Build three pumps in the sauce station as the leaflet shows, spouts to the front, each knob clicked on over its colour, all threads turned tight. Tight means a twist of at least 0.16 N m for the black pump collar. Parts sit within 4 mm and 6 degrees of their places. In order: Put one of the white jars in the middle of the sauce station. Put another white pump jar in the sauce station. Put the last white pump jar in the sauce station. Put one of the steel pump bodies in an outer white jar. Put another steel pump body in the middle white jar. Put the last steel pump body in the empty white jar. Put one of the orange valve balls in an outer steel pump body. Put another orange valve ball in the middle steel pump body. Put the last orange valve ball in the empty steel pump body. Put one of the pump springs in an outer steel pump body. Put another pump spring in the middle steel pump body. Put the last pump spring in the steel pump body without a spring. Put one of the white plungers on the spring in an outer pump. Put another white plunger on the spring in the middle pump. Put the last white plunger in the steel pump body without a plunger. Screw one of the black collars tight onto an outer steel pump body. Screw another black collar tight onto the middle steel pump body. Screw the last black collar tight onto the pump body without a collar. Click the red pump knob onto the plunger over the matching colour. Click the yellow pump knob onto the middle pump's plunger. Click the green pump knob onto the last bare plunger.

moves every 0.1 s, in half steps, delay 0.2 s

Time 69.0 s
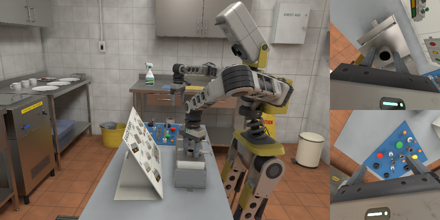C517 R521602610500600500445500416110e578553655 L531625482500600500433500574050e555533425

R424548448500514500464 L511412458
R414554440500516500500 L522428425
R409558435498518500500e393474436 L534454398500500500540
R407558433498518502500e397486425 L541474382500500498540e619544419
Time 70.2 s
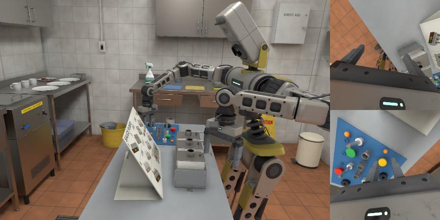C517 R477631579501600500423500436034e529547620 L550601428500600500433499574110e614549397

hold
L502502498500498500500
hold
L500500500
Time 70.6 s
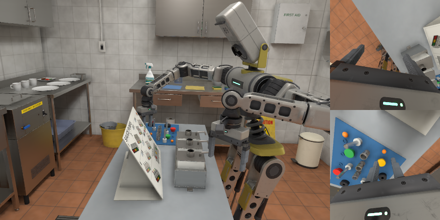C517 R476631579500600500423500436034e528548620 L552601423500600500433500574110e620553398

R500502500
R502520500
R504540499
R506556501
R504564501
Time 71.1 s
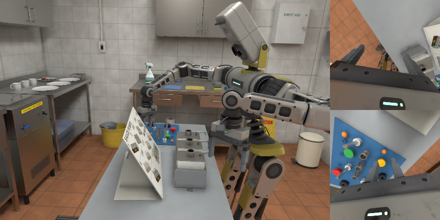C517 R476632578500600500423500436034e528549620 L552601423500600500433500574110e620553398

R502568500
R500564500
R500552500
R500536500
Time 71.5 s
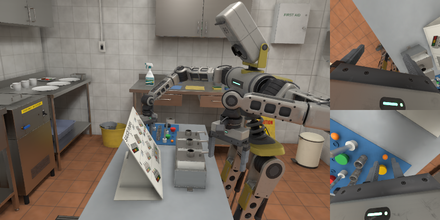C517 R477646579500600500423500436034e527555617 L552601423500600500433500574110e620553398

R500518498
hold
hold
R500500500500500500477
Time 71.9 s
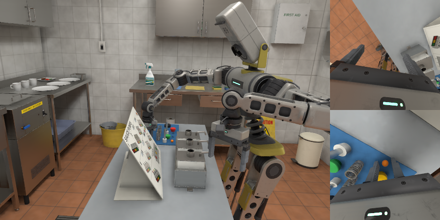C517 R477654578500600500424500436034e526560615 L552601423500600500433500574110e620553398

hold
hold
hold
R500500500500500500493
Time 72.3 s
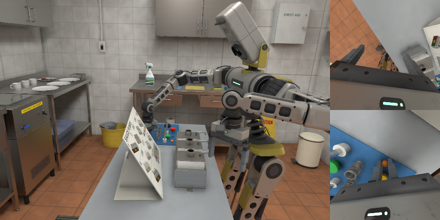C517 R477654578500600500424500436016e526560615 L552601423500600500433500574110e620553398

R500500500500500500504
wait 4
R500474500
R500444500
R502412498
R506394492e511438520 Le500500500
R520390469
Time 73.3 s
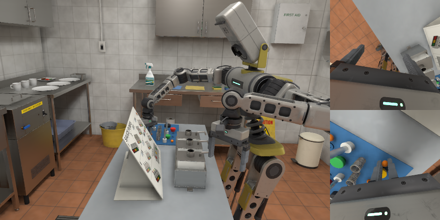C517 R477646578500600500423500436016e527557616 L552601423500600500433500574110e620553398

R536398444502498498500
R552420420
R562444404500498500500
R566464393500498500500
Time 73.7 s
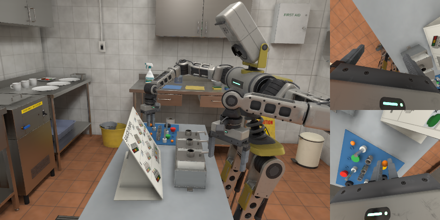C517 R483623570500600500424500435016e529544620 L552601423500600500433500574110e620553398

R565474389500498498500e476476442
R564482387500498498500e476476430
R564486385498498500500
R564492385
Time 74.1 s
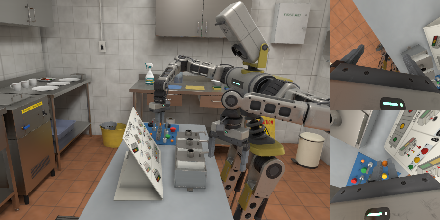C517 R497616546500600500425500434016e525538611 L552601423500600500433500574110e620553398

R562494385
R561496383
R561498383
R561500383e503500388
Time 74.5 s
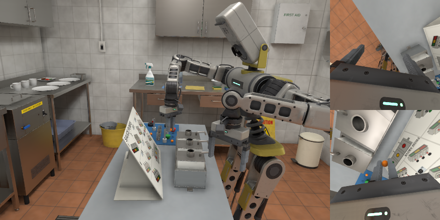C517 R510614521500600500425500433016e520536592 L552601423500600500433500574110e620554398

R560498386e512502391
R557500392500498500500e519508397
R552504404e524514408
R537510430e521514432
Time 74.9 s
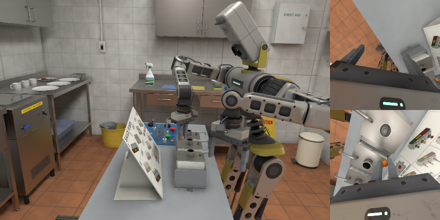C517 R525614493500600500426500433016e522537562 L552601423500600500433500574110e620553398

R521514456e515510460
R508510480e506510482
Re502502498
hold
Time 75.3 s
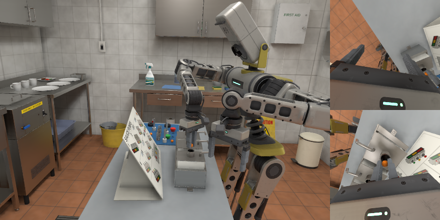C517 R531616482500600500426500433016e525539551 L552601423500600500433500574110e620553398

hold
R498508502
R497516503
R496518501
